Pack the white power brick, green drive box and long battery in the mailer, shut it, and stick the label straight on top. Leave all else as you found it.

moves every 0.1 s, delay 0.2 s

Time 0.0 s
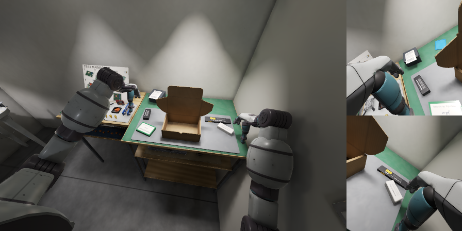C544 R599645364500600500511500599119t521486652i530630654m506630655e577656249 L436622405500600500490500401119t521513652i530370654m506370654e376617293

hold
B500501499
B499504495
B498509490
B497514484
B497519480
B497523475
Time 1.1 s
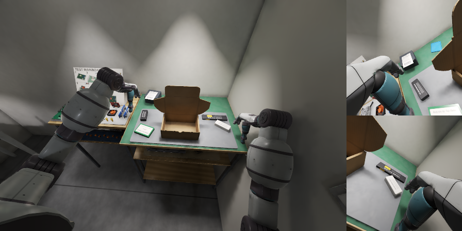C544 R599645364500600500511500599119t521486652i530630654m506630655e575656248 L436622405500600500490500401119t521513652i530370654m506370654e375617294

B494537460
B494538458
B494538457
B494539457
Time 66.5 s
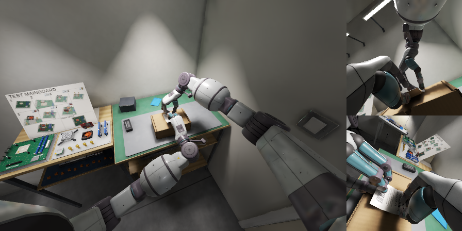C544 R496645406506600502400506493015t521541653i530576655m506576655e585591323 L498640382468555578530583453014t521460653i530426654m506425654e428656265

R500511500i500511503
hold
hold
hold
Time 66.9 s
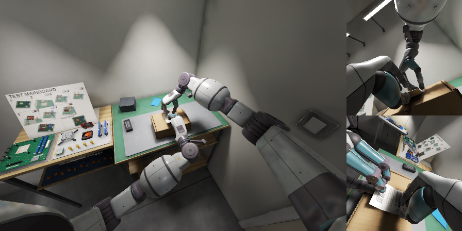C544 R496645406506600502400506493014t521541653i529575655m505576655e585591323 L498640381468555577530583453014t521460653i530426654m506425654e428657265

Ri501511502 L499502502
hold
hold
L500501502
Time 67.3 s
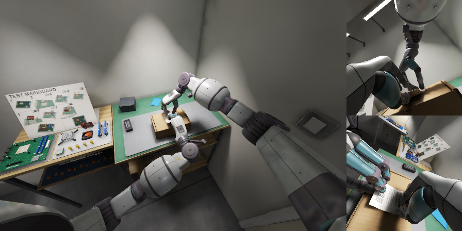C544 R496645406505600502400506493014t521541653i529575655m506575654e585591323 L498640381468555577530583453014t521460653i530426654m506425654e428657265

hold
hold
L502500493e499501499
R500511500 L505499484e500502494
L508499477e502504489
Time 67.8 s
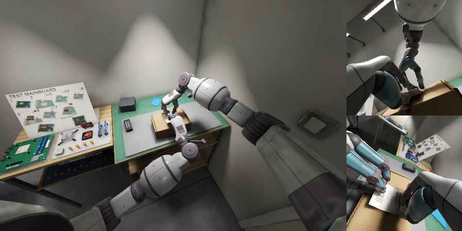C544 R496645406505600502400506493014t521541653i530575654m506575654e585591322 L498640381468555577530583453014t521460653i530426654m506425654e428657265

R501510499 L507496474t500502500i500496500m500497500e502504486
R499509493i500512503 L494493471t500506500i500493500m500493500e491503482
R498508486 L479487471t500509500i500490500m500490500e479501480
R499508474i501511503 L469485472t500510500i500490500m500491500e470499480
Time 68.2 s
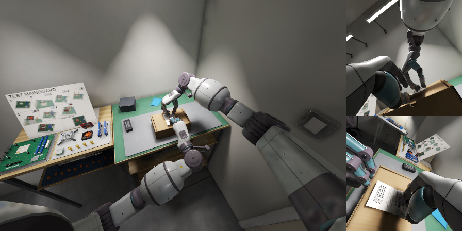C544 R496645406505600502400506493014t521541653i530575654m506575654e585591322 L501639372469555577530583453015t521460653i530425654m506424654e428658260

R501509465 L465485472m500494500e467497481
R507510461i501508502 L465484474e466495481
R513510464 L467485475e468494481
R523510481i502504501 L473488481e474494485
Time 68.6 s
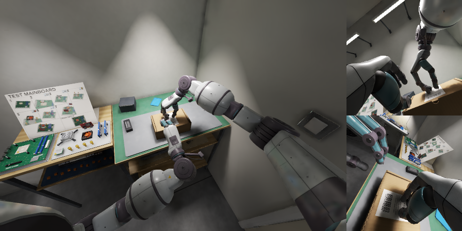C544 R496644395506600503400506494016t521541653i529580656m506575654e592594318 L488632357469555577530583453037t521471653i530413654m505413654e417657251

R527510501i502501500 L481492487e482495489
R517510520i501496499 L490496494e491497495
R501509533i500491498
R491508539i499491498
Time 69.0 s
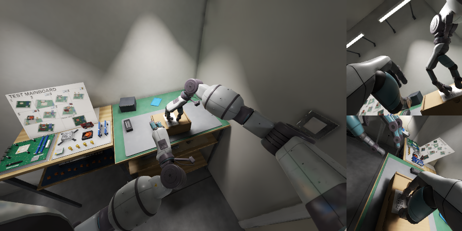C544 R504644391505600502400505493020t521541653i532588657m506575654e602596313 L478627350469555578530583453038t521471653i530412654m505413654e405655246

R488506539i499494499 L499502503
R491499532i499497500
R495491524
R501479515i499500501
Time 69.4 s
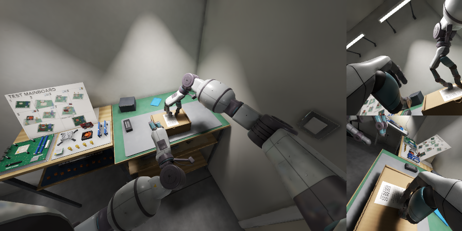C544 R501645404505600501400505493013t521541653i531574654m506574654e590592319 L477627349468555577530583453038t521471653i530412654m505413654e404655245

R506469508t500498500i499502500m500502500
R516468504t500494500i500506500m500506500e511481503
R524471504t500491500i500509499m500509500
R532474504t500491500i500510500m500509500
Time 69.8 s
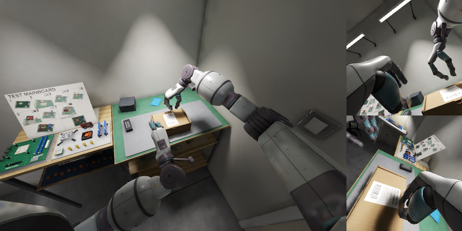C544 R502635410506600502400507493015t521540653i530575655m506576654e586587324 L477627349468555577530583453038t521471653i530412654m505413654e404655245

R534479503
R529483503i500503500
R520488502
R509495501
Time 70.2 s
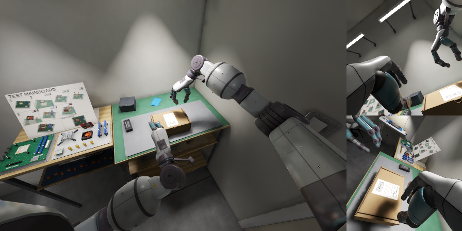C544 R515623412506600503400507493035t521531653i530586655m506585654e593581323 L477627350469555577530583453038t521471653i530412654m505413654e404655245

hold
R500501500
hold
hold
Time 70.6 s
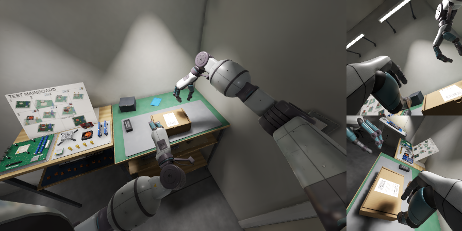C544 R519621412506600502400507493035t521530653i530586654m506586654e596579322 L477627350468555577530583453038t521471653i530412654m505413654e404655245

hold
L500501499
R500502500 L500501498
hold
hold
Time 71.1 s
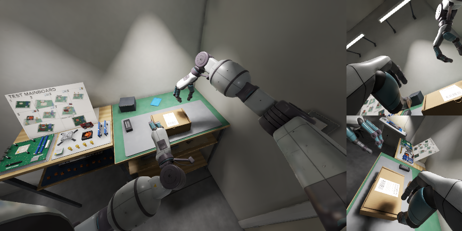C544 R519621412507600502400507493035t521530653i530586654m506586654e596579322 L477627349468555577530583453038t521471653i530412654m505413654e404655245

hold
hold
hold
hold
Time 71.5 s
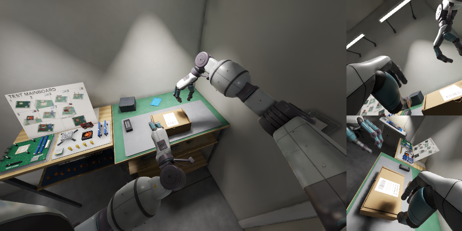C544 R519621412507600502400507493035t521530653i530586654m506586654e596579322 L477627349468555577530583453038t521471653i530412654m505413654e404655244

hold
hold
hold
hold
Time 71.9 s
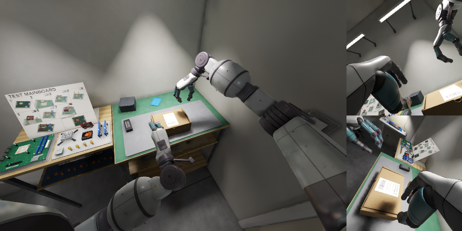C544 R519621412507600502400507493035t521530653i530586654m506586654e596579322 L478627349468555577530583453038t521471653i530412654m505413654e404655244

L500500500
done
